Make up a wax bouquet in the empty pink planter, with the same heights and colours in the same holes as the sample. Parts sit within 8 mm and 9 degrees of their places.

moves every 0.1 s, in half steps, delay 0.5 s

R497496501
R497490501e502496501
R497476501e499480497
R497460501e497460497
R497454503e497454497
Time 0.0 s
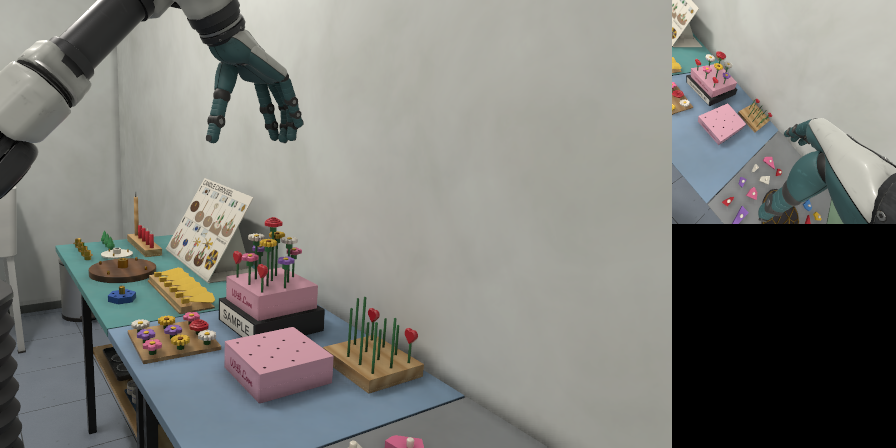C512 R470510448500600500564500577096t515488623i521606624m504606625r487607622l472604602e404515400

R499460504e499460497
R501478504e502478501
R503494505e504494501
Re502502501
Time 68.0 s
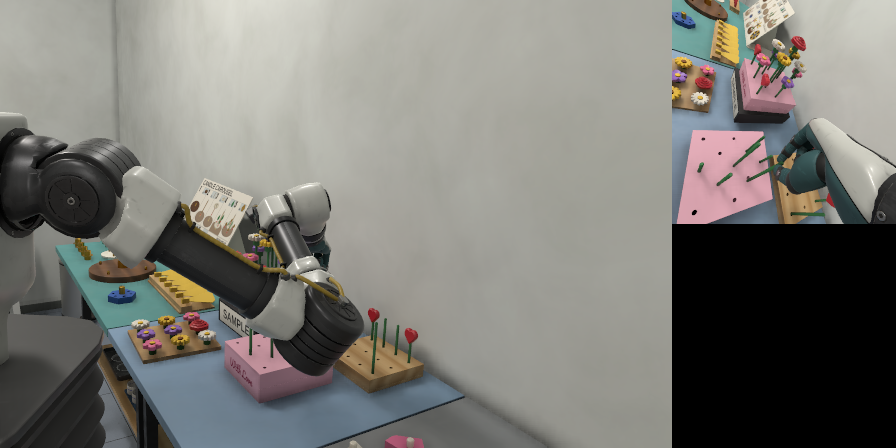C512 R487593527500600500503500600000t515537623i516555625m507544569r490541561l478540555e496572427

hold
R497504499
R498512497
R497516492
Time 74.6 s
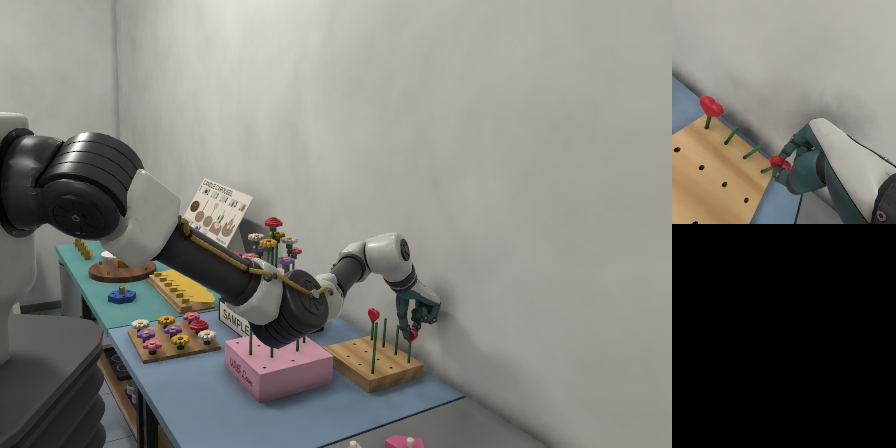C512 R547617534500600500576500565001t515535624i516558626m506544569r490540561l479540555e485574450

R419464536500502500500
R411472550500502500500
R409476559500502500500
R410480560500504500500
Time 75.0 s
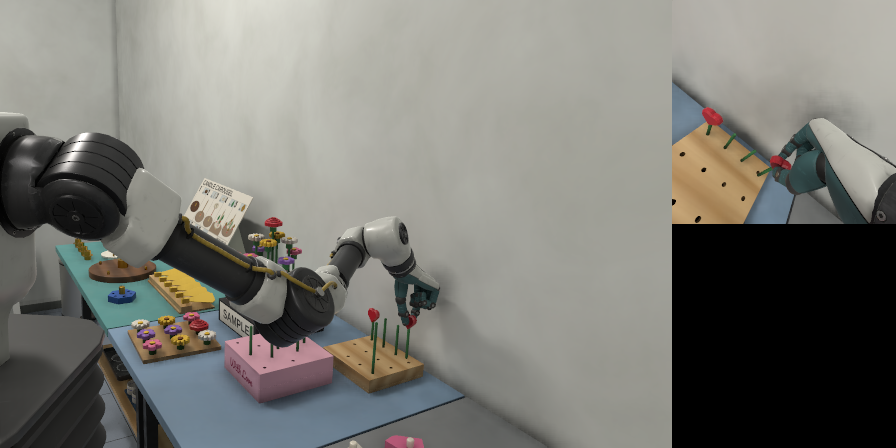C512 R545608535500600500576500565001t515535624i516558626m506544566r490541559l479540554e487573448

R410480556500504500500
R406480549500504500500
R400480536
R396480518500502500500
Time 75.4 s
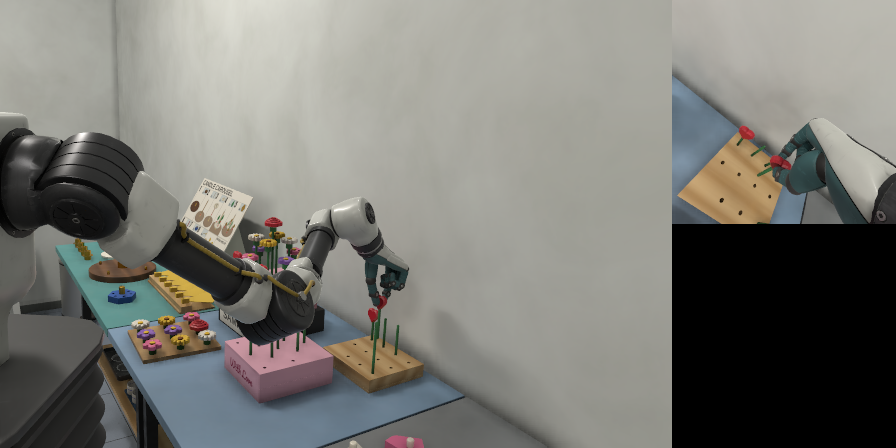C512 R527602544500600500577500563001t515535624i516558626m506544566r490541559l479540554e480576454

R398480490500504500500
R400480468500504500500
R405482449500504500500
R409484436
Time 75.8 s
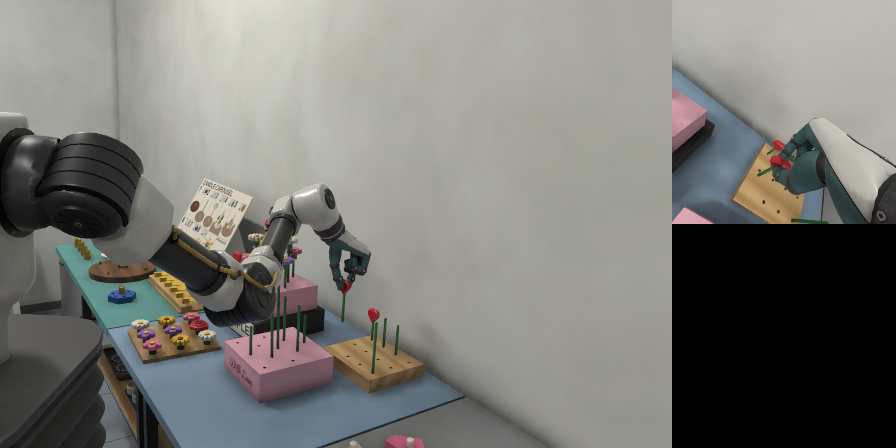C512 R507598556500600500579500561001t515535624i516558626m506544566r490541559l479540554e464576467

R413486432498502501500
R416490432498502501500
R412500434498504501500
R415510442
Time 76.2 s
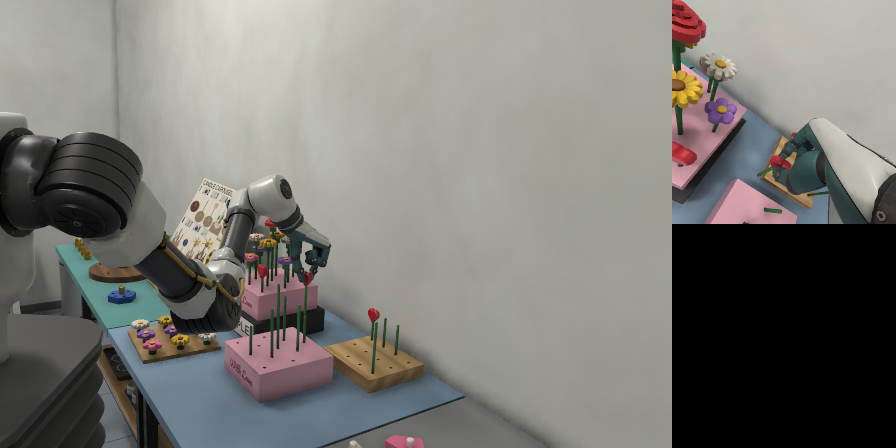C512 R486595553501600501581499559001t515535624i516558626m506544566r490541559l479540554e450581469

R429526457
R451538474
R474540488
R490532495
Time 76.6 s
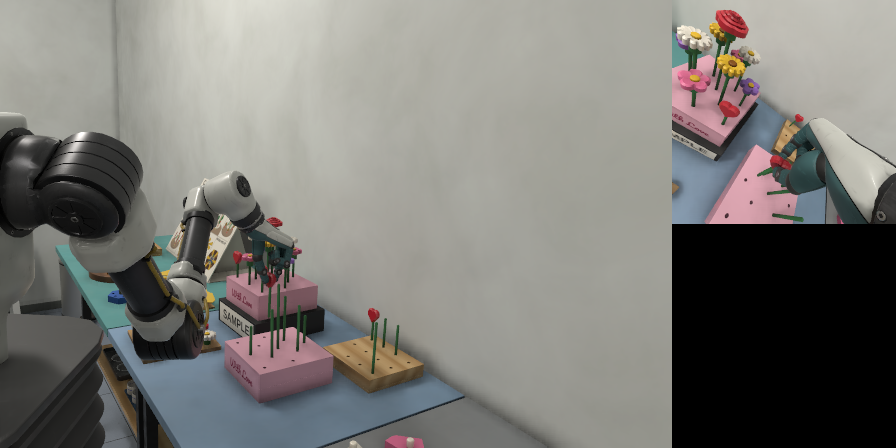C512 R465593537500600501582499557001t515535624i516558626m506544566r490541559l479540554e433592460

R498518497
hold
hold
hold
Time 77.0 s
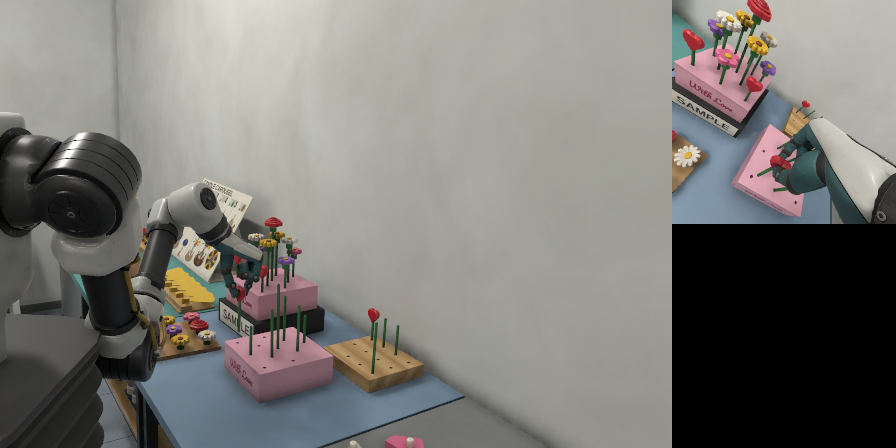C512 R454599531500600500583500556001t515535624i516558626m506544566r490541559l479540554e422596454

hold
hold
R498496497
hold
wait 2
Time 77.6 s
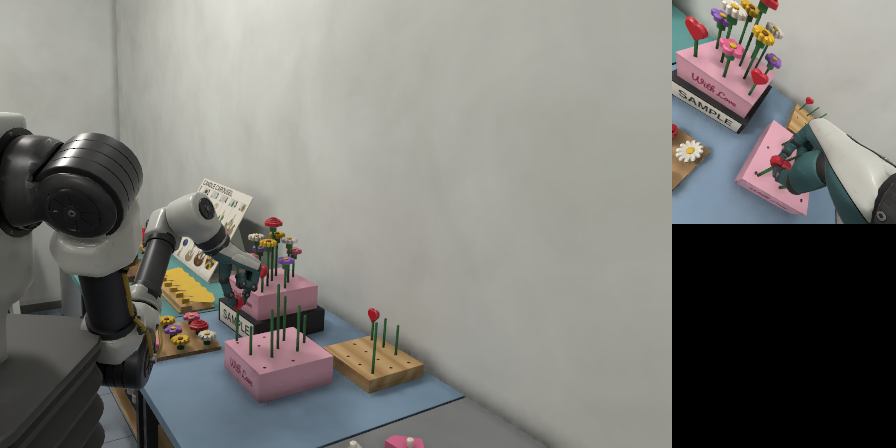C512 R454603531500600500583500556001t515535624i516558626m506544566r490541559l479540554e421597451

R498498501
R499502506t502507498
R501502506
hold
R498496501
R497496499
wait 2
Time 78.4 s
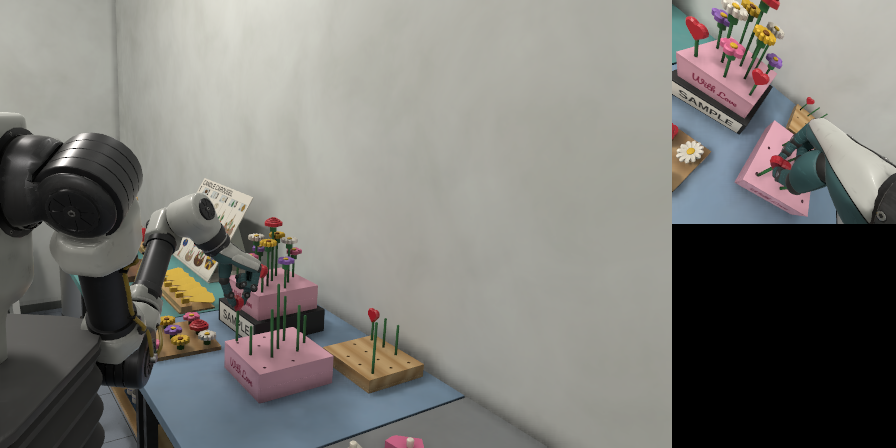C512 R454603532500600500583500556001t515535624i516558626m506544566r490541559l479540554e421597451

R499504498
R499512498
R500516496
R499518494
R496520493
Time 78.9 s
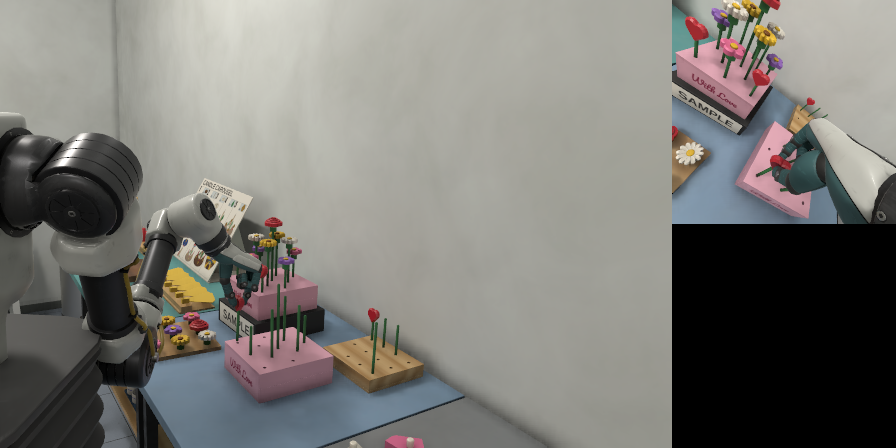C512 R454603532500600500583500556001t516535624i516558626m506544566r490541559l479540554e422597452

R495522491
R496518493
R498514497
hold
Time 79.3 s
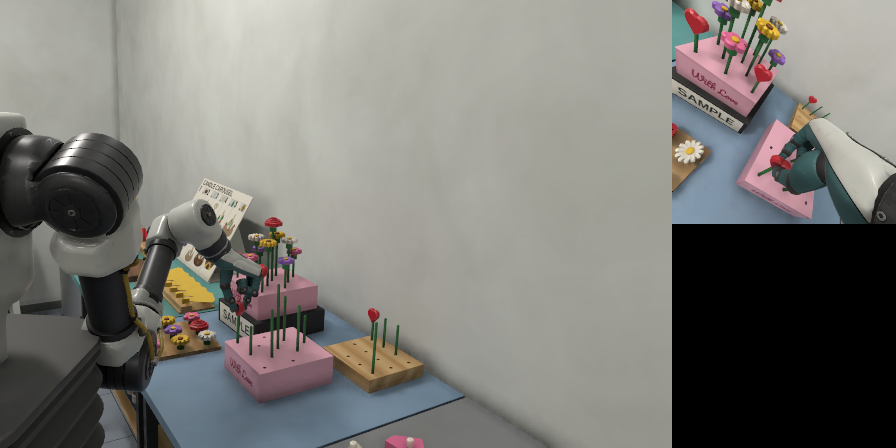C512 R454607532500600500583500556001t516535624i516558626m506544566r490541559l479540554e422598450

R499500498
hold
hold
Rt500503499i500497499
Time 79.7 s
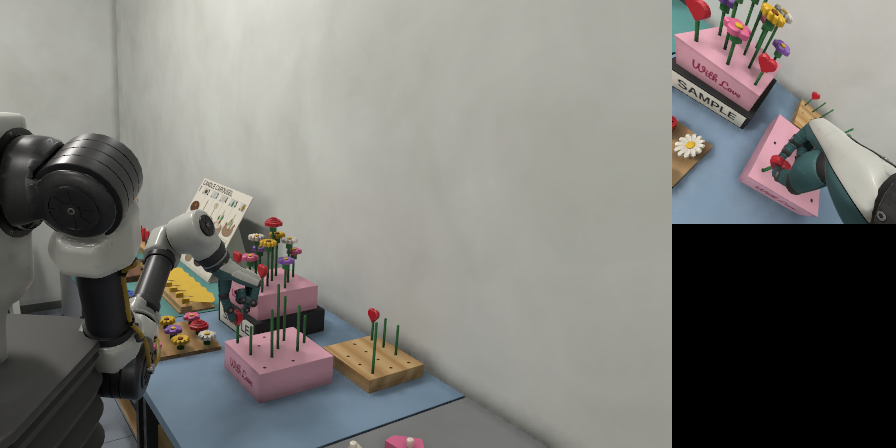C512 R454612531500600500583500556001t516535624i516558626m506544566r490541559l479540554e421600447

Rt500499500i500499500
Rt500498500i500502500
Rt500496500i500505500
Rt500491500i499511500m500500502r500500502l500500501
Rt500493500r500500503l500500502
Ri499505500m500500502r500500504
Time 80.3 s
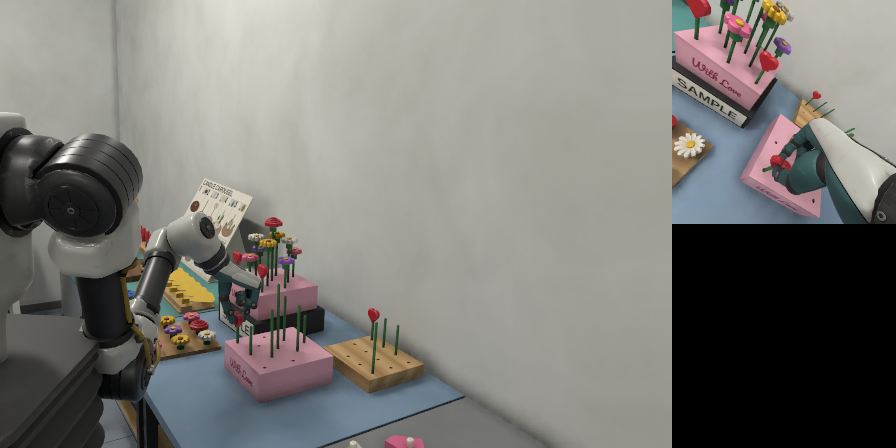C512 R454612531500600500583500556002t516534624i516558626m506544566r490541559l479540554e422600446

Rm500500502l500500502
Rm500500502
Rm500500502r500500502l500500502
R496490498m500500502
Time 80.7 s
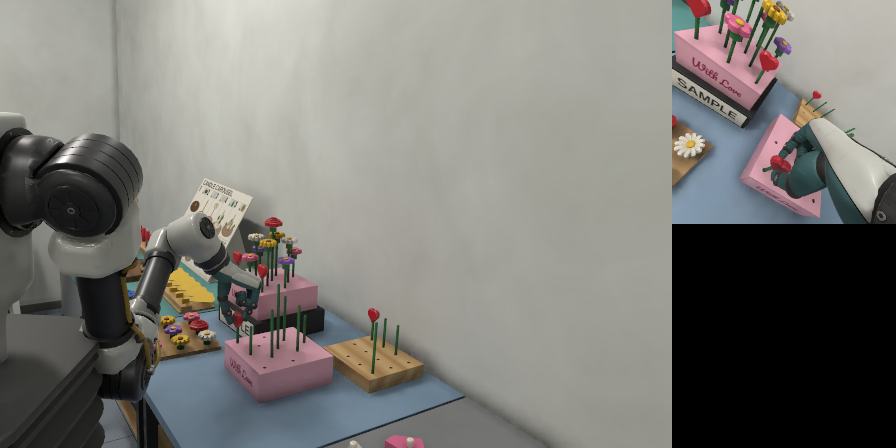C512 R454612531500600500583500556014t516526625i516567626m506544568r490541561l478540555e422600446

R496476498m500500502
R499460498t500505500i500494500m500500504r500499502l501499502
R502446499
R514438503503502501500t500501500i500498500
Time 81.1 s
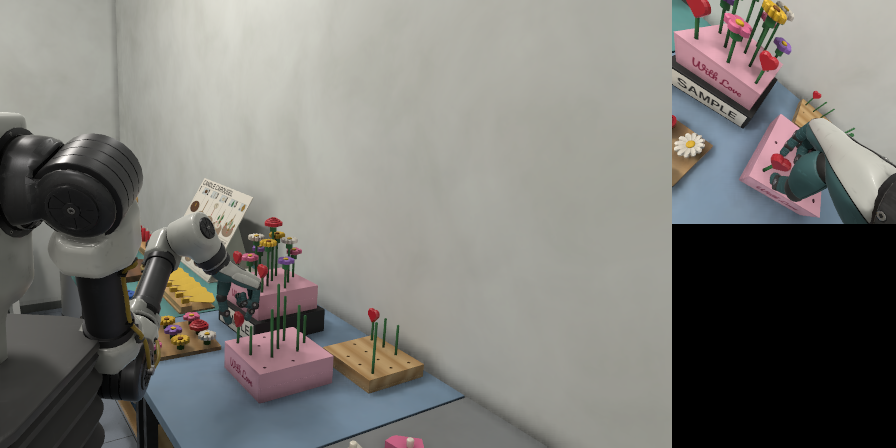C512 R454612531500600500583500556016t515525624i515568626m506544569r490541563l478540557e422600446

R532432506504502502500t500506499i501494498m500500499r500500499l500500499
R556438510505500504500t499502500i500499500m500500501r499500500l500499500
R579452517508498505500l500500501
R593470520508500505500m500500501l500500501
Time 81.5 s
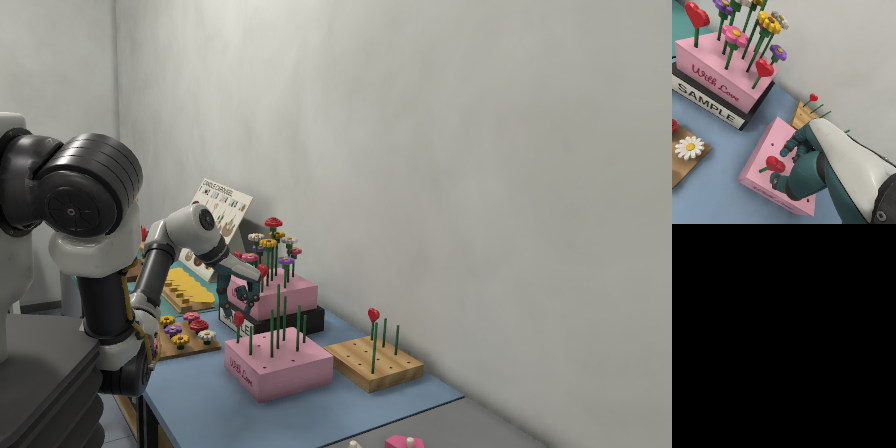C512 R454605531500600500583500557010t516529624i515564626m506543574r491540566l479539559e422598450

R599486523508500505500
R601496522509500506500
R598502522509500506500
R598504522509500504500
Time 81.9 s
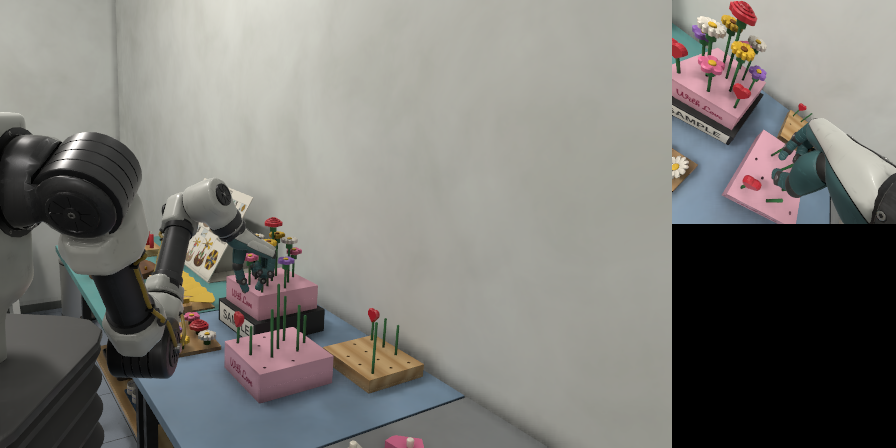C512 R463594533498600503583500556006t515532624i516562625m506543574r490540566l479539559e430595455

R599504523509500504500
R599506523510500505500
R599506523510500505500
R601508522509500504500
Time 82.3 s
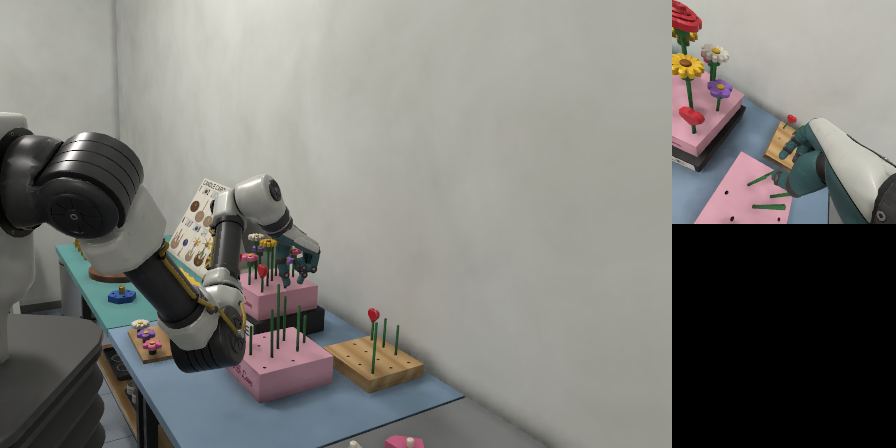C512 R485592539493599509583501556007t515531624i515563626m506543575r490540566l479539560e454591456

R599510523509500504500
R591516521509500504500
R580524519
R558526514504500500500
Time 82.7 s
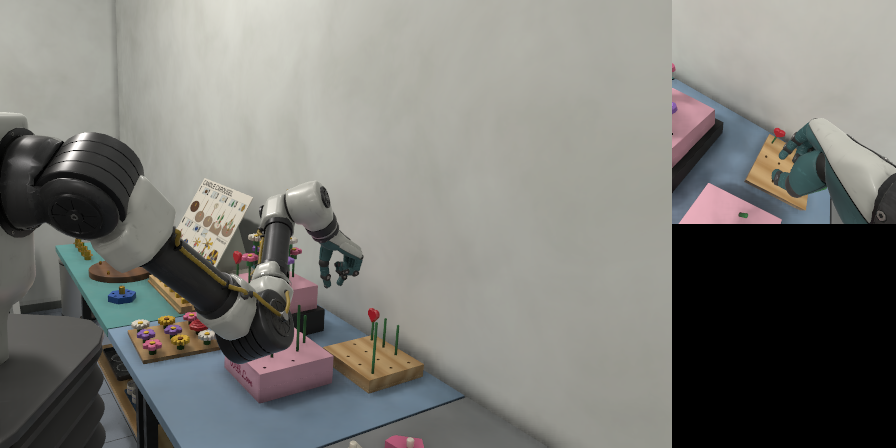C512 R507594544489598515583501556007t515531624i515563626m506543575r490540566l479539560e473583452

R531526509
R511518503
R500506500
hold
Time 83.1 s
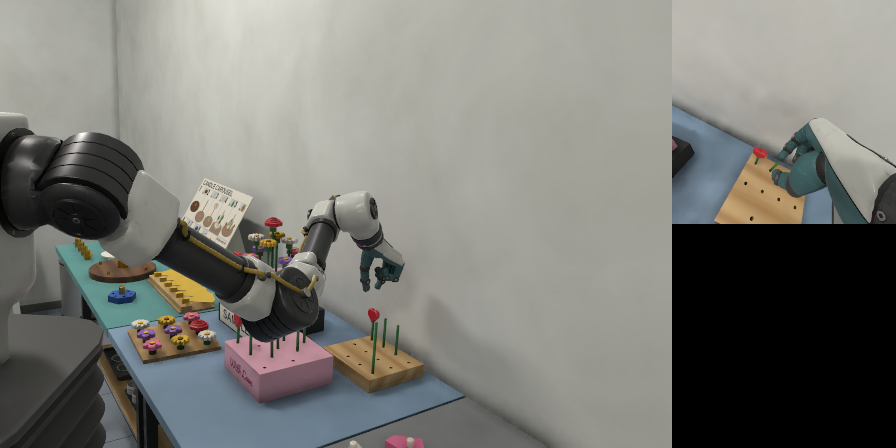C512 R530598550485597520582501557007t515531624i515563626m506543575r490540566l479539560e482573456

hold
R496508498
R496522498
R499538498
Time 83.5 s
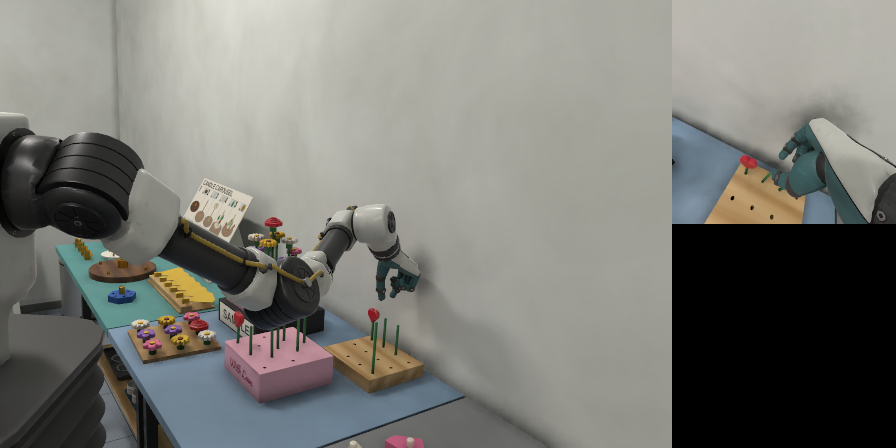C512 R535603552485597521582500557007t515531624i515563626m506543575r490540566l479539560e481571458

R499546498
R498544497
R496534498t500506500i500494500
R496526498
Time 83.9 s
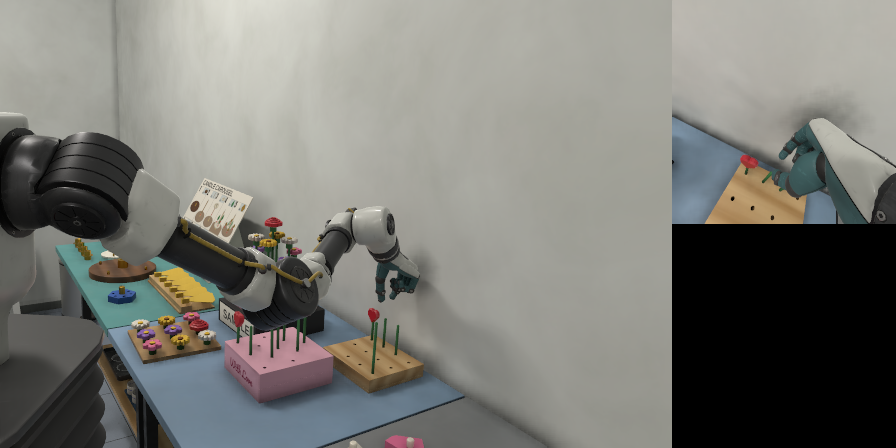C512 R534606552485597521582500557007t515531624i515563626m506543575r490540566l479539560e480572458

R498518497
R498508497t501504499i501494499m500500499r500500499l500500499
Rt500501500i500499500r501500500
hold
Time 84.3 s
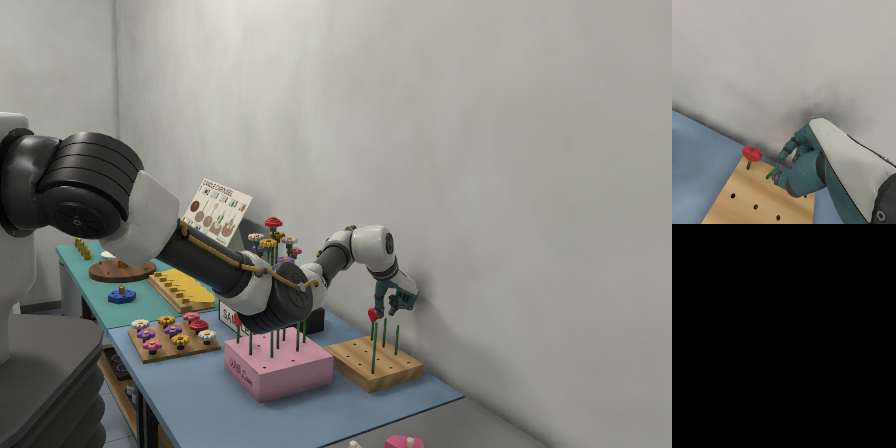C512 R535614552486597521582500557007t515531624i515563626m506543575r490540566l479539560e479573458

Rl501500500
Rt500501500m500500501
Ri500500499
Ri500499499r499500500
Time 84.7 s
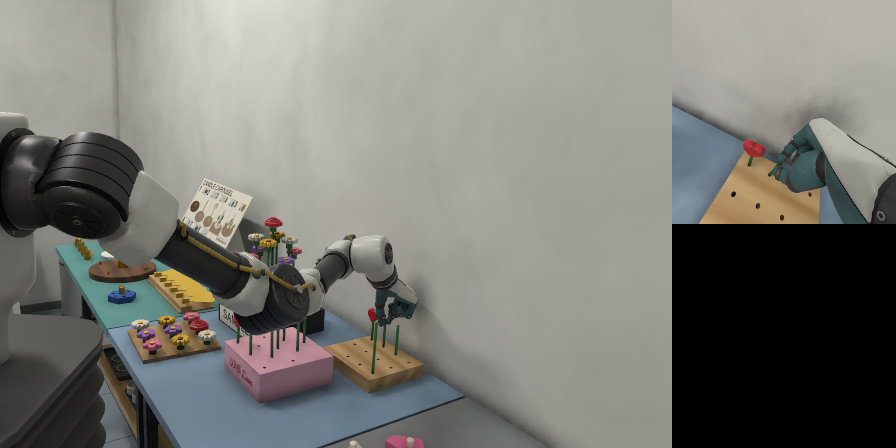C512 R535618552486597521582500557000t515537624i516556626m506543574r490540566l478539559e478574459

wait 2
Rt500505499i500497499m500500499r500500499
Ri501496499m500500497r500500497l500500498
hold
Rm500500497r500500497l500500497
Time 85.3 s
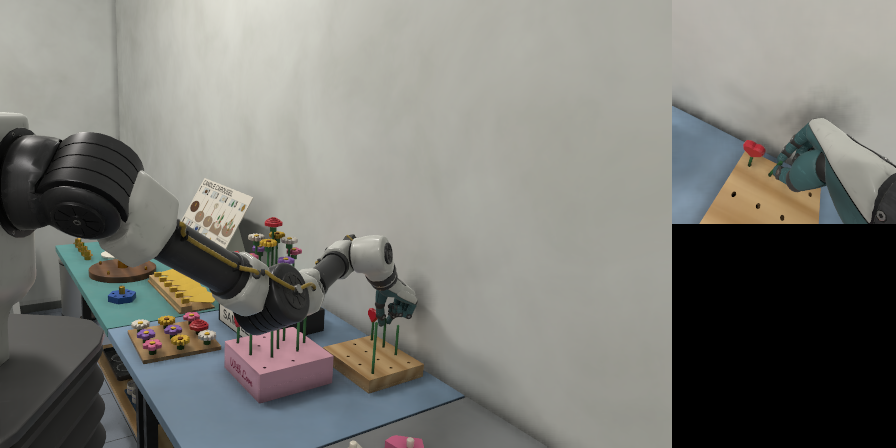C512 R535618552486597521582500557000t515537625i516557625m507543575r490540566l479539559e478574459

Rm500500497r500501498l500501498
Ri500496499m500500497r500501498
Rl500501499
R498488497
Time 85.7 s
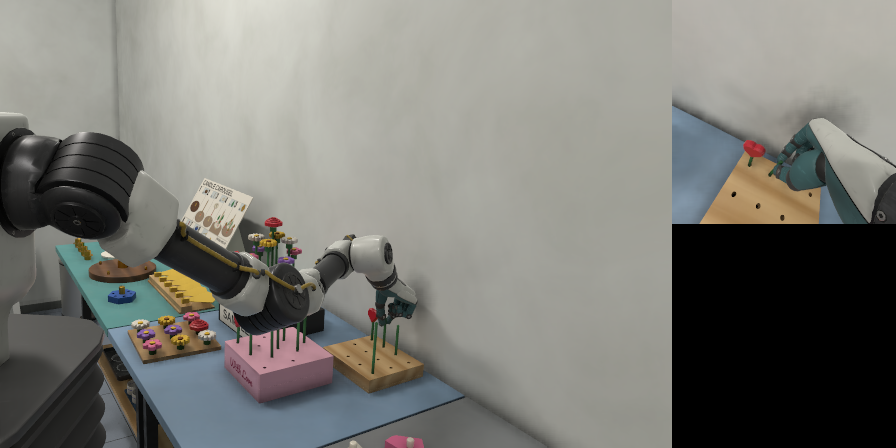C512 R535618552486597521582500557000t515538625i516556625m507544574r490540565l479539559e478574459

R498474497
R498460497
R495450496
R482448486
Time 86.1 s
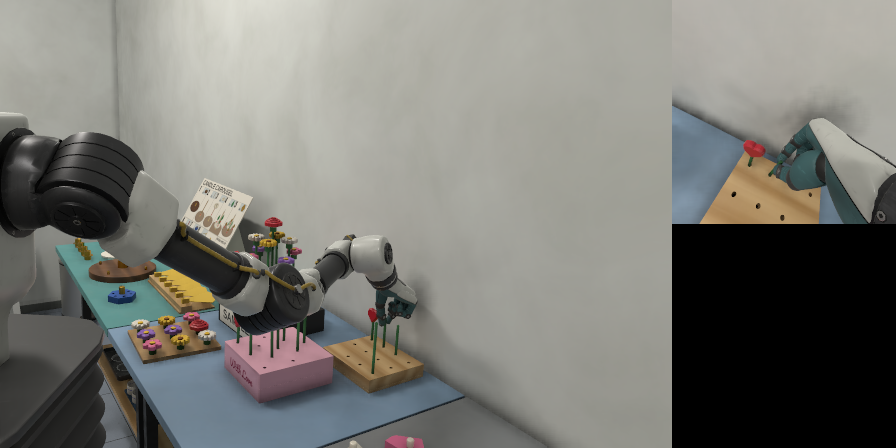C512 R535618552486597521582500557000t515538625i516556625m507544570r490540562l478540556e478574459

R461450468
R439456451
R425462440
R417470434
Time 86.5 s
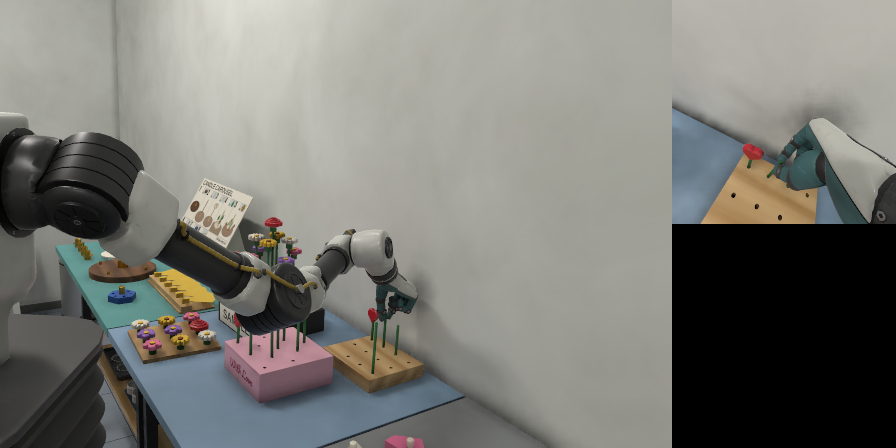C512 R535613552486597521582500557000t515538625i516556625m507544569r490541561l478540555e479573458

R411476433499500503500
R408478432t501505499m500500499r500501499
R407480430
R410482431498500501500
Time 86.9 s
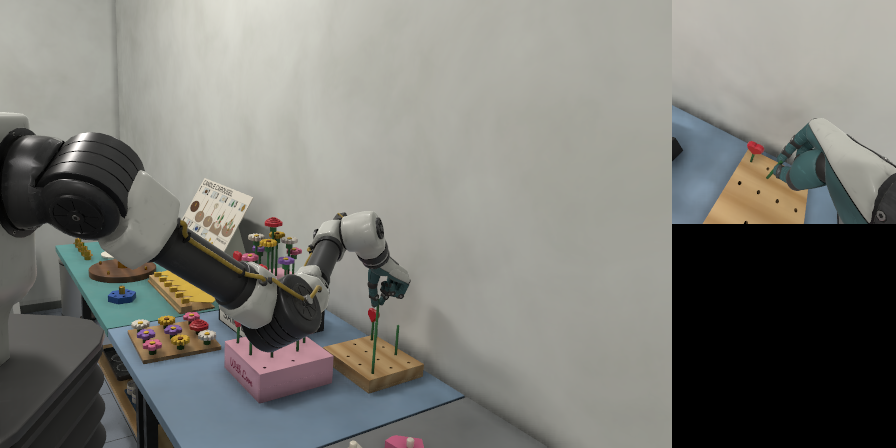C512 R527605546486597522583499556000t515538625i516556625m507544569r490541561l478540555e483577448

R410488431
R419496437
R434508451
R452518468
